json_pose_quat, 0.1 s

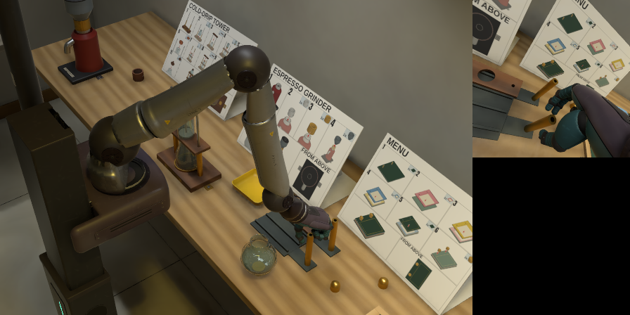R 467 -252 116, 0 0 -100, 97 -25 0, 35, tips 15 21 124, 24 71 126, 7 72 125, -10 40 66, -21 39 60. Base. Camera -359 -1049 1377, 44 61 -65, 81 -59 0
{"arm": {"position": [0.467, -0.252, 0.116], "rotation": [0.000, 0.790, 0.612, 0.000], "gripper": 0.035, "thumb": [0.015, 0.021, 0.124], "index": [0.024, 0.071, 0.126], "middle": [0.007, 0.072, 0.125], "ring": [-0.010, 0.040, 0.066], "little": [-0.021, 0.039, 0.060]}, "base": [0.000, 0.000, 0.000]}

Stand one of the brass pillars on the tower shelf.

{"arm": {"position": [0.466, -0.253, 0.111], "rotation": [-0.001, 0.791, 0.612, 0.000], "gripper": 0.027, "thumb": [0.015, 0.025, 0.124], "index": [0.024, 0.065, 0.126], "middle": [0.007, 0.067, 0.125], "ring": [-0.010, 0.040, 0.067], "little": [-0.021, 0.038, 0.059]}}
